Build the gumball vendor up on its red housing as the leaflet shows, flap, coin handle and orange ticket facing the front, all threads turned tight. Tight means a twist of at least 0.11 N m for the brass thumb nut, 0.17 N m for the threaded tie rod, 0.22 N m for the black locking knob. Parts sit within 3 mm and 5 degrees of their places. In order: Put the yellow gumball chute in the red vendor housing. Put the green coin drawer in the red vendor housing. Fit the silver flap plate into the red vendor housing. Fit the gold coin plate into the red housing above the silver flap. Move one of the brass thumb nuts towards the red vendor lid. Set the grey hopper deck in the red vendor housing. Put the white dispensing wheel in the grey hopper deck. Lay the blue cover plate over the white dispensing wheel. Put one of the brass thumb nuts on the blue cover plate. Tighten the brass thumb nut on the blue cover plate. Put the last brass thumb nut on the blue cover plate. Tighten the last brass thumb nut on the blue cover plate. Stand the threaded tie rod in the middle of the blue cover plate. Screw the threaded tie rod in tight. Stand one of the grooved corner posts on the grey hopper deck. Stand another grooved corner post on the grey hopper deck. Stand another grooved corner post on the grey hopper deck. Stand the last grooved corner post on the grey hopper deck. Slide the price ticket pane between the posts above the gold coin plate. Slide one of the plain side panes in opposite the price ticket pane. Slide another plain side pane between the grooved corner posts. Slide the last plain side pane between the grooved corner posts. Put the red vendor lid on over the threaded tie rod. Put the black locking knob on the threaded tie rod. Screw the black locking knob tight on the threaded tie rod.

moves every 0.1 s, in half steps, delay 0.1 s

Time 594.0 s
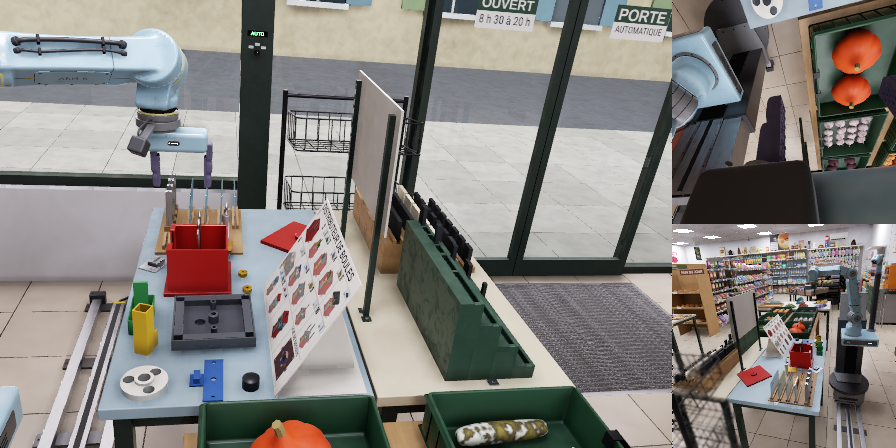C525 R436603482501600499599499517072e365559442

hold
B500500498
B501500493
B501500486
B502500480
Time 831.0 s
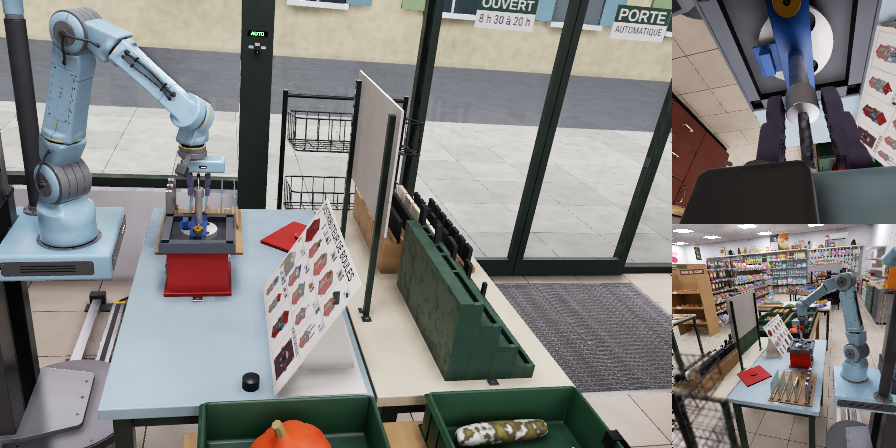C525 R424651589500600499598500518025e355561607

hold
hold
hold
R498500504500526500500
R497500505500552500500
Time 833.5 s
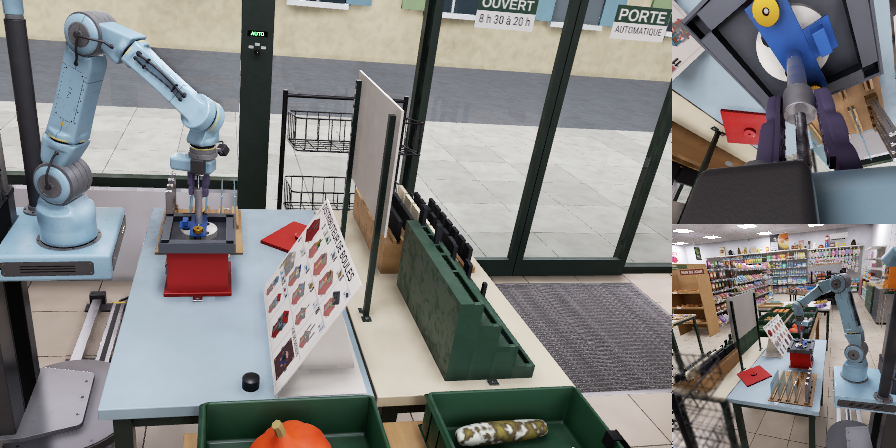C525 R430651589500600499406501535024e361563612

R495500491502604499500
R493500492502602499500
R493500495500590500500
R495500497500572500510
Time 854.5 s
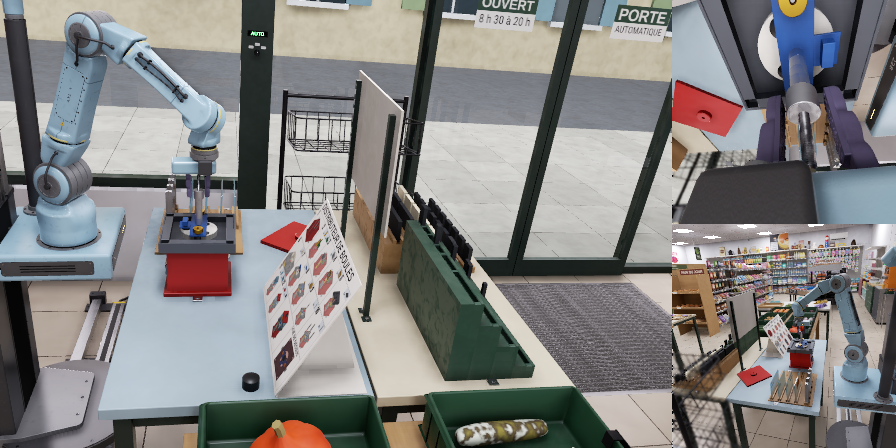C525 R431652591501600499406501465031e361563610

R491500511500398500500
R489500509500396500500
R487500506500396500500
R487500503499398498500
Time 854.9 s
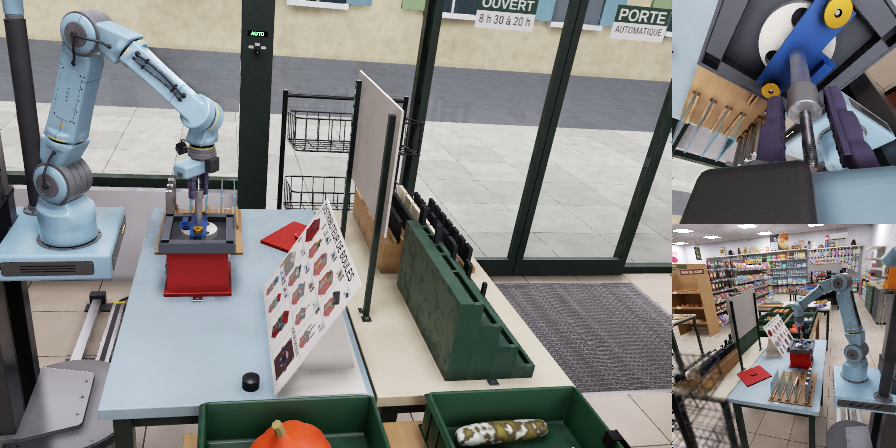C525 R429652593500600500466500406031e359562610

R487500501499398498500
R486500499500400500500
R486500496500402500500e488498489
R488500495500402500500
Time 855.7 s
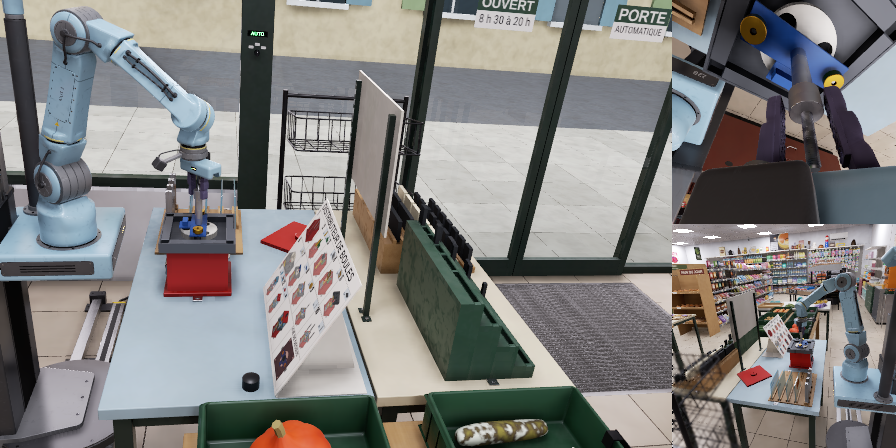C525 R424652591500600500591500459031e355561607

R497500487500412500500
R498500489499424498500
R501500492499444498500
R503500497500470500500
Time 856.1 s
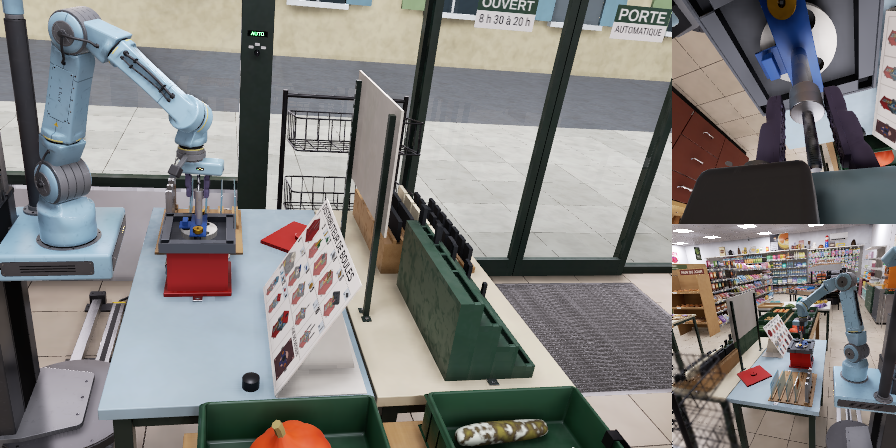C525 R423652589500600499599500513031e354561606

R506500500501492502469
hold
hold
R499500498
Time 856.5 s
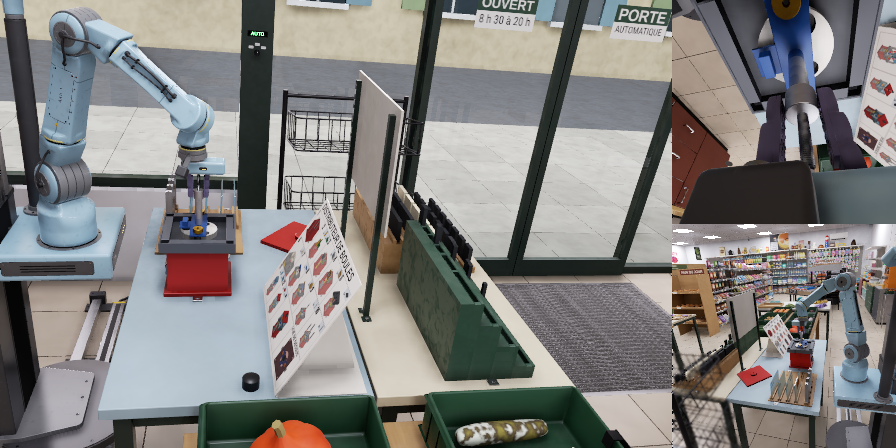C525 R425652589500600500599500517024e355561605

hold
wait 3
R496500501500524500500
R495500504500550500500
R497500505500576500500
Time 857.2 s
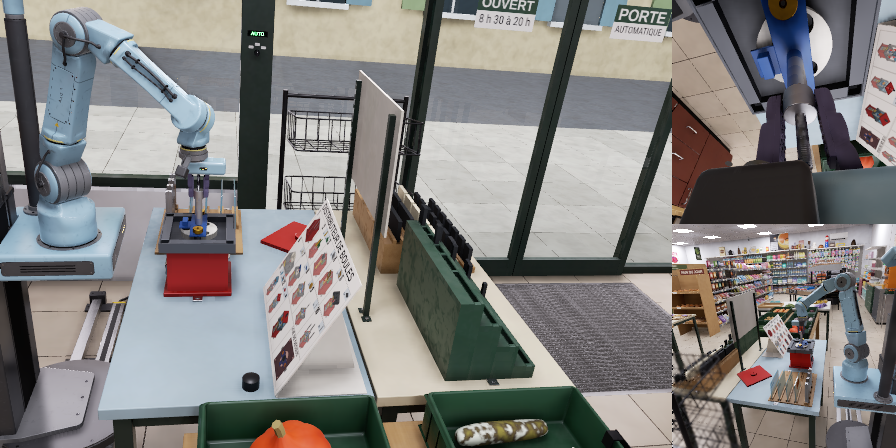C525 R425652590500600500600500505024e355561606

R498500510500592500500
R499500508500598500500
R502500509500600500500
R504500507500602500500
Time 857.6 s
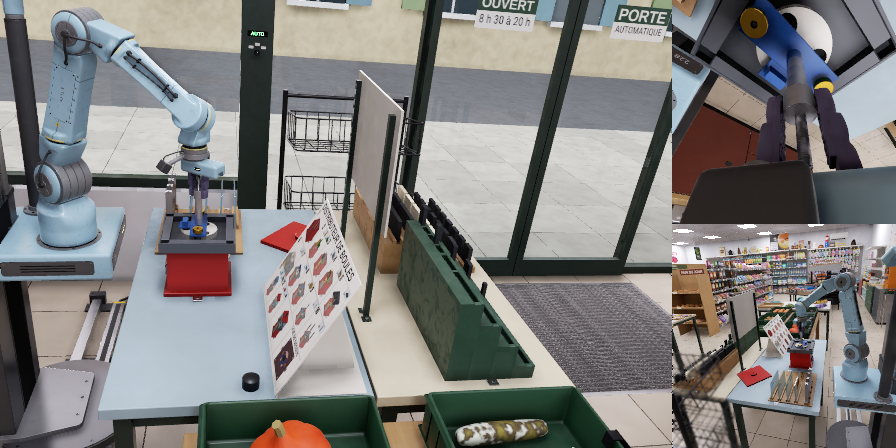C525 R425652591501600500582499442024e356561608

R505500506500602500500
R507500505500602500500
R505500503500600500500
R507500502500602500500
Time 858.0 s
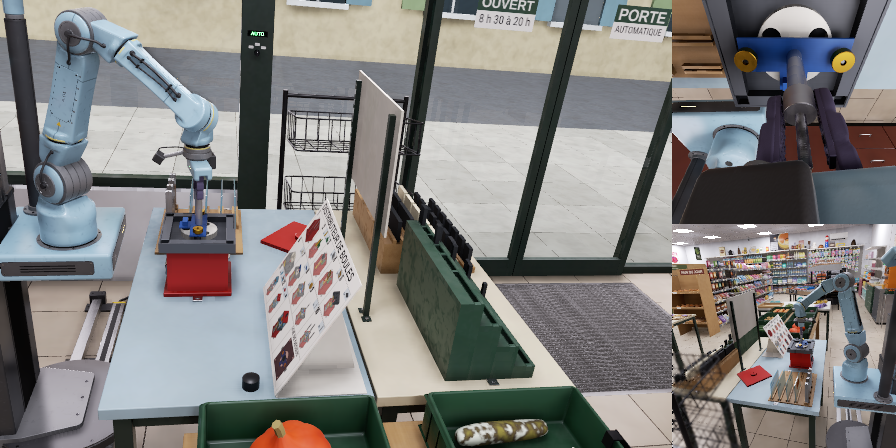C525 R427652593501600499521499402024e357561609

R507500499500602500500
R509500498501604502500
R507500496501606502500
R508500493502608499500
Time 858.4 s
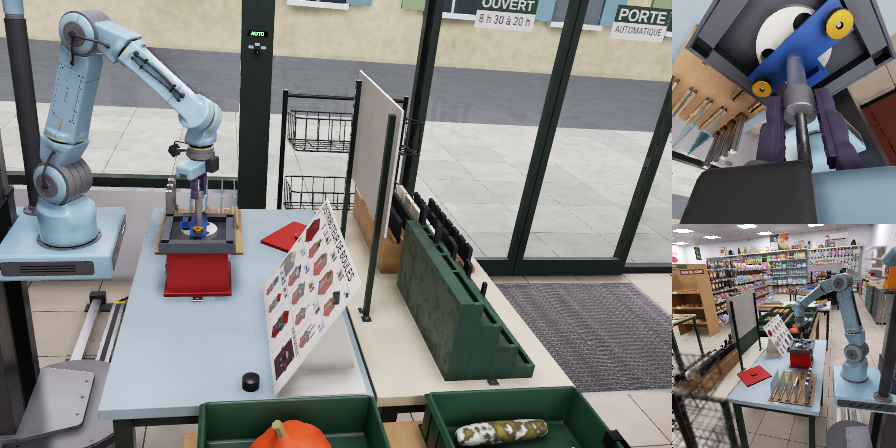C525 R429652592501600499448500415024e360562610

R506500492502606499500e506502498
R503500492502604499500
R502500490502596499500
R502500493502570499500
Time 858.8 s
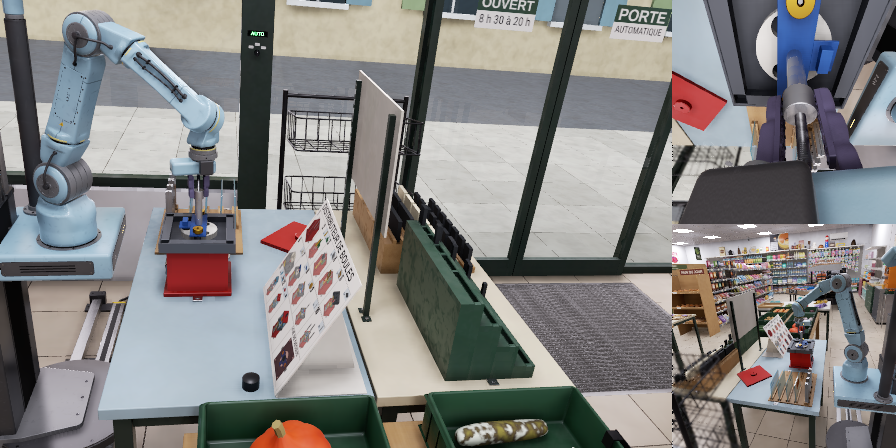C525 R431652590501600499403500476024e361562610

R499498496502546499500
R499498496502536499500
R499498496500536500500
R499500496500534500500
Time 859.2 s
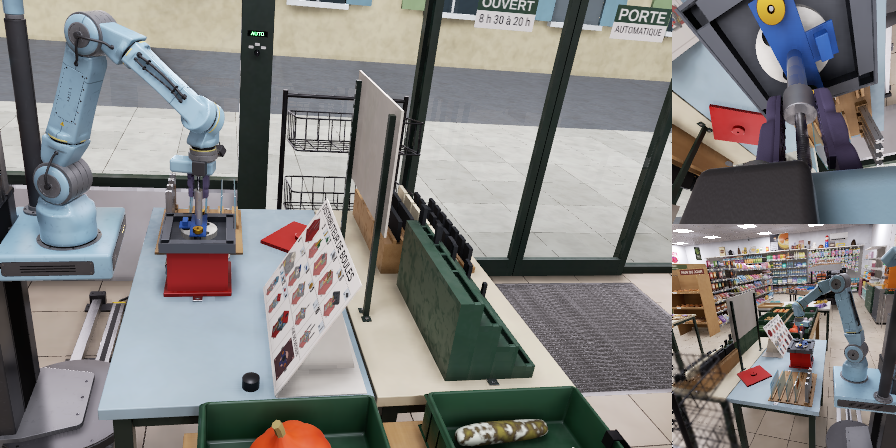C525 R431652589501600499401501512024e361563611

R499498496500536500500
R498500494500556500500
R495500491500582500500
R494500490500598500500
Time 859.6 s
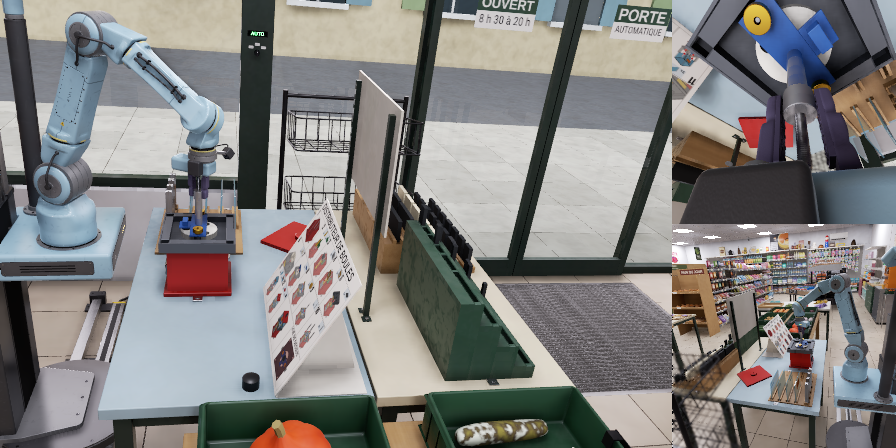C525 R430652588500600499412501548024e362563611

R492500491500604500500
R491500492500596500500
R492500494500576500500
R493498495500552500510
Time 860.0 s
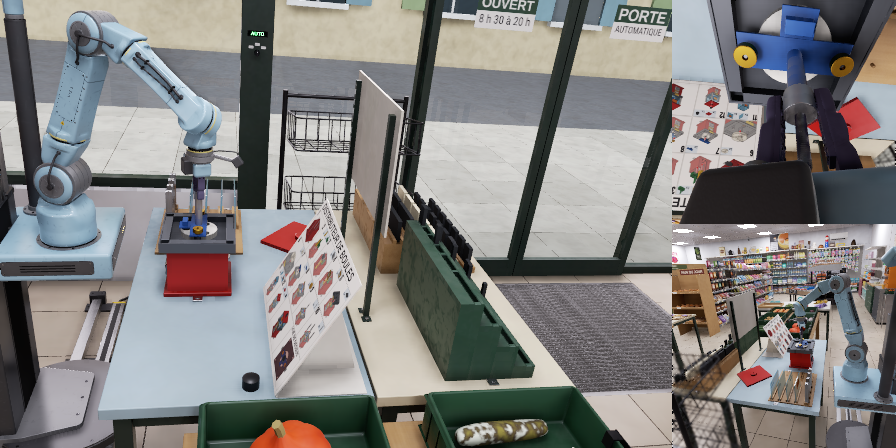C525 R429652587500600499466501594024e362562613

R496498493500526500507
R499500493500500500500
R504502499500472500500
R508500503500446500500
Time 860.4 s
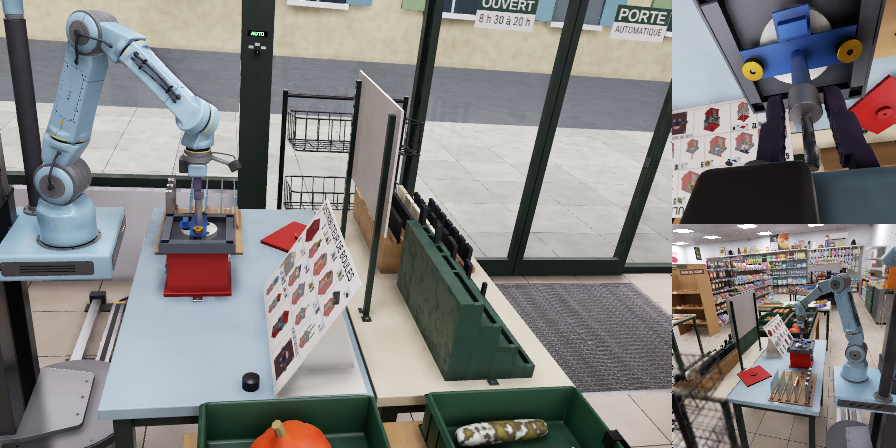C525 R428652586500600499481501598031e361562613

R510500505500420500500
R511500506500402500500
R511500509500398500500
R508500512500396500500
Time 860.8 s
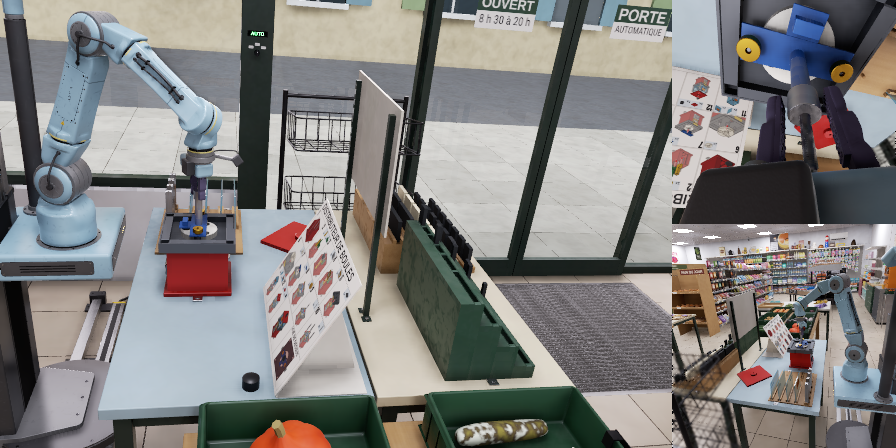C525 R430652587500600499426501567031e362563612

R505500515500396500500
R502500514500394500500
R499500514500396500500
R499500514500398500500
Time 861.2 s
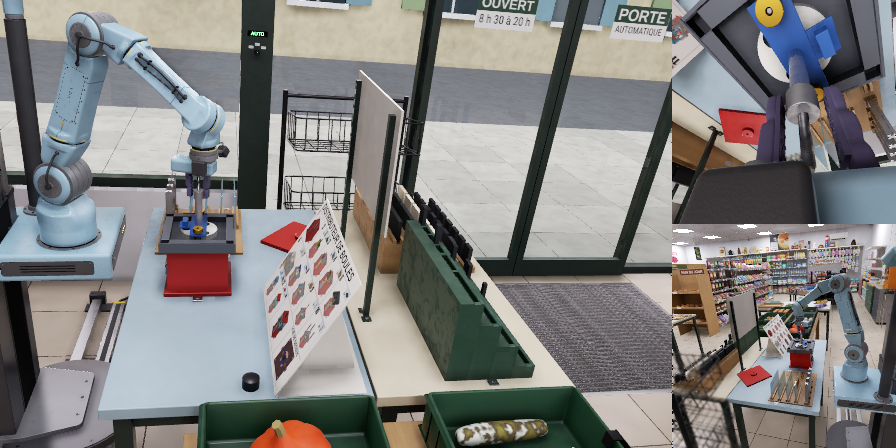C525 R431652590501600499400501494031e362563611

R495500512500396500500
R494500511500404500500
R494500508500426500500e489498491
R494500505498448501500
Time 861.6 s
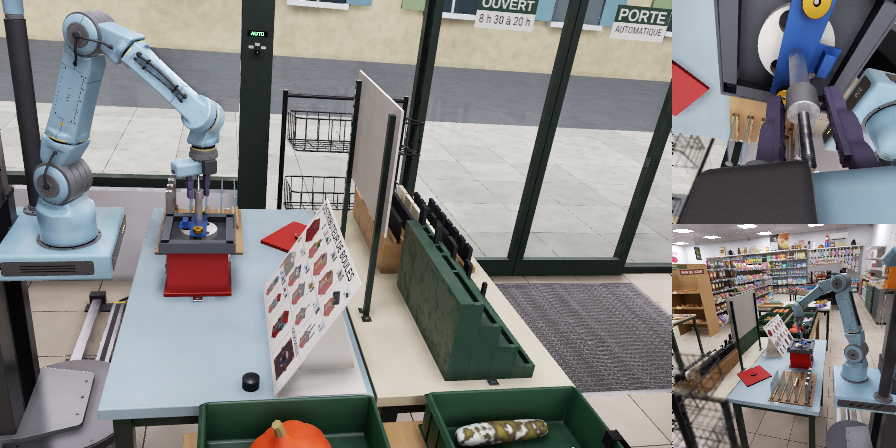C525 R430652593501600500430501429031e360562609

R493500498500476500500
R496500498500494500469
hold
hold
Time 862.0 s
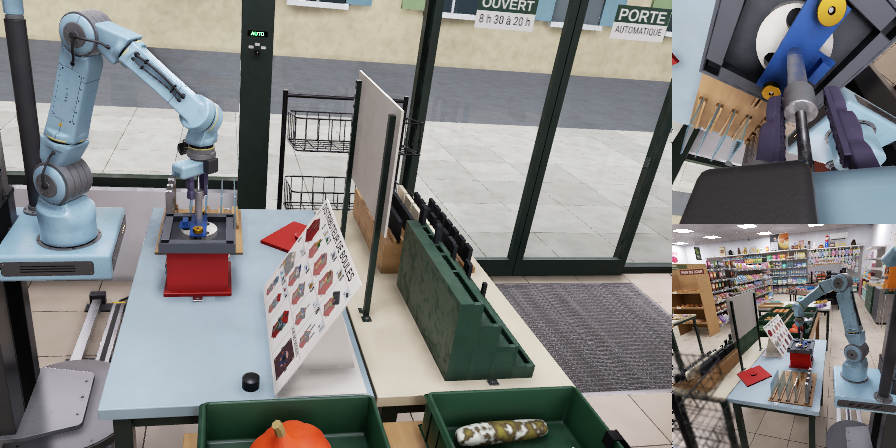C525 R429652592501600500443500418025e359562609

hold
hold
hold
R503500497499516498500
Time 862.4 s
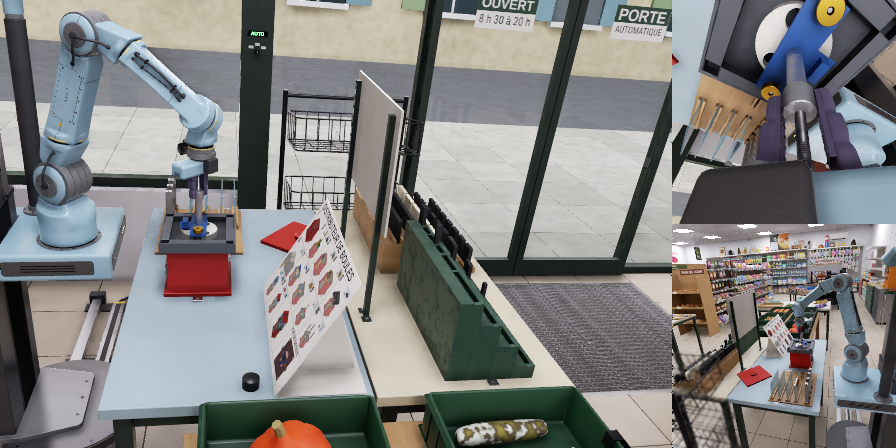C525 R429652592500600499442500418024e359562609

R505500496499536498500
R506500495500556500500
R508500493502570499500
R506500492502578499500
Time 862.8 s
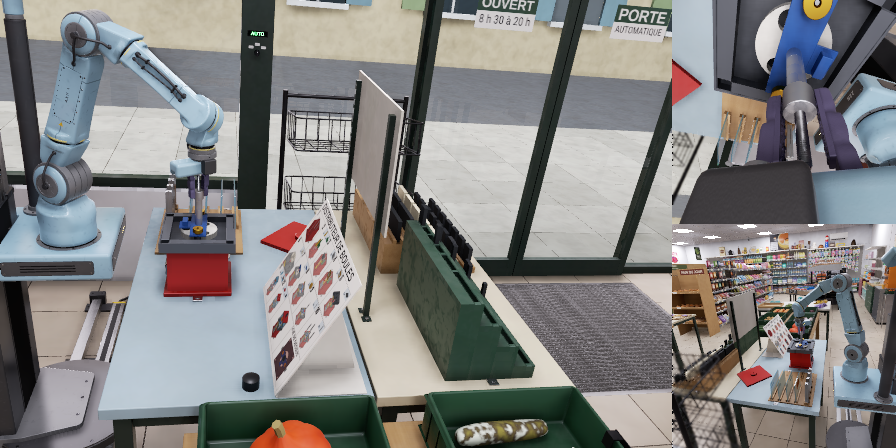C525 R430652592501600499416500446024e360562609

R505500490500578500500
R505500490500568500500
R502500490500558500500
R501500492500550500500
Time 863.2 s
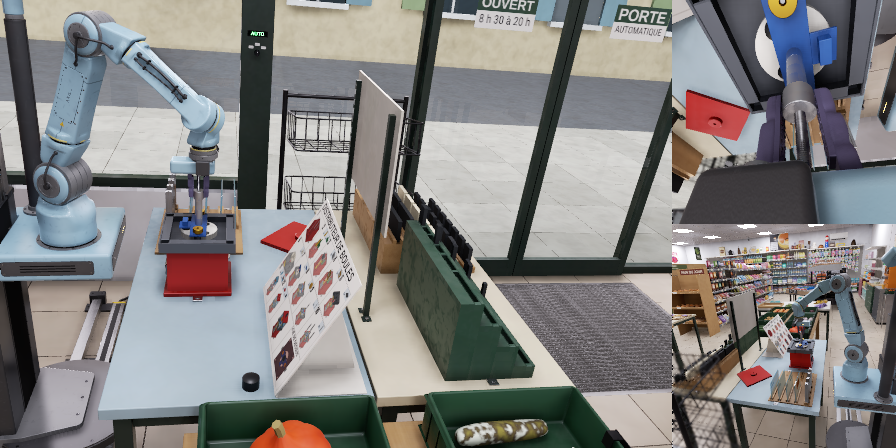C525 R431652590501600499400501495024e361563610

R501498492500542500500
R499498493500534500500
R500498494499528498500
R500498494499516498500
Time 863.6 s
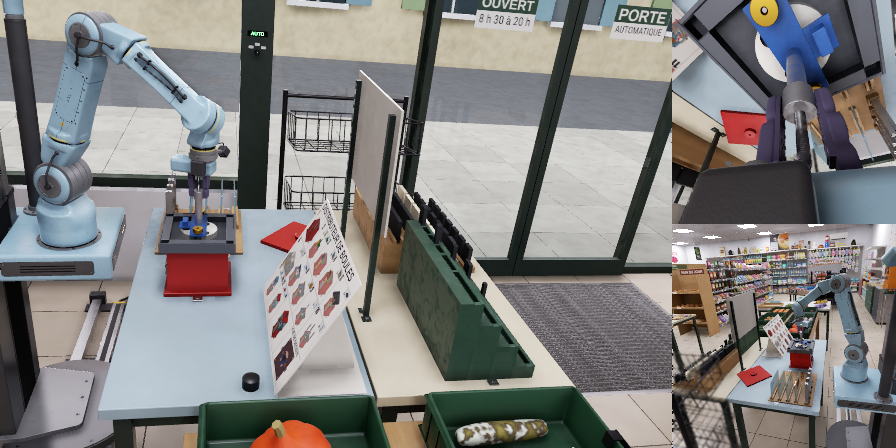C525 R431652589501600499402501521024e362563611

R499498496500506500500
hold
hold
R500498494500516500500
R499498493502528499500
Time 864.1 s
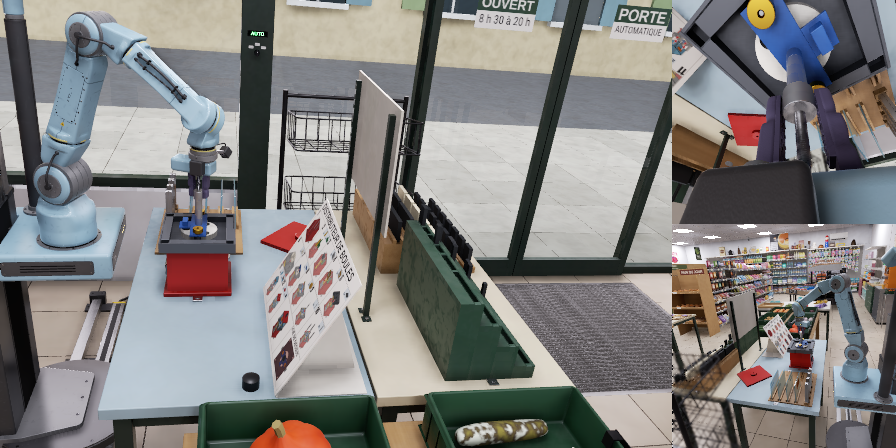C525 R431652589501600499403501525024e362563611

R500498494500520497500
R499498496499508498500
hold
hold
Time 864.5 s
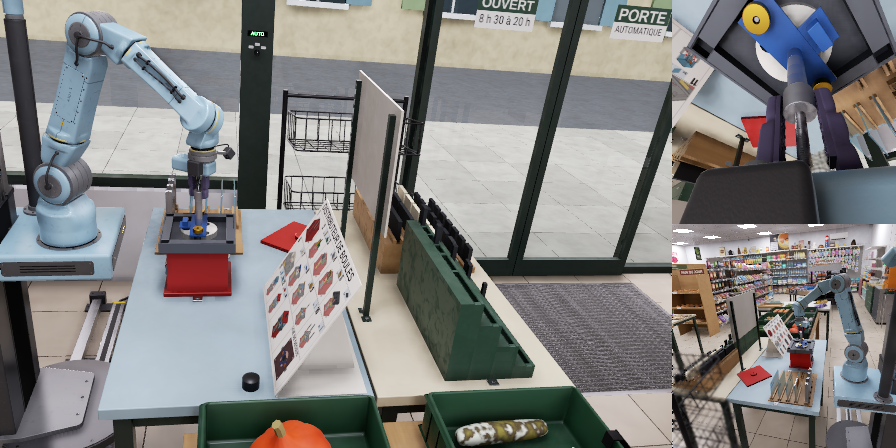C525 R431652589501600499407501536024e361563611

R499498496500514500500
R500498494500526500500
R499498496500520500500
R500498497
